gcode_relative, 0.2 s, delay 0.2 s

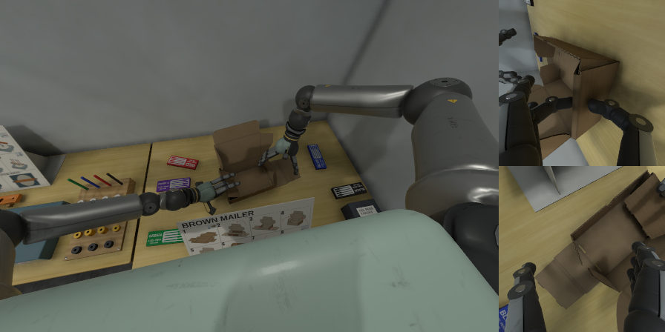R 472 -218 909, -25 27 -93, 45 88 14, 126, tips 0 -82 141, 23 80 143, 0 82 142, -23 80 143. L 446 25 843, 29 -75 -59, -10 59 -80, 18, tips 0 18 127, 23 -78 145, 0 -18 131, -23 -78 145. Base. Head -12 58. Camera 122 -14 1536, 52 -11 -85, -21 -98 0

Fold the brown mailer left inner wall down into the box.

T1 G91 G1 X3.1 Y8.0 Z0.7 A-1.6 B-3.7 C7.1 S126.1
T1 M100 (thumb) 0.0 -2.7 -0.4
T1 M100 (index) 0.0 0.2 0.8
T1 M100 (middle) 0.0 -1.6 1.2
T2 G91 G1 X0.0 Y0.0 Z0.0 A0.0 B0.0 C0.0 S3.3
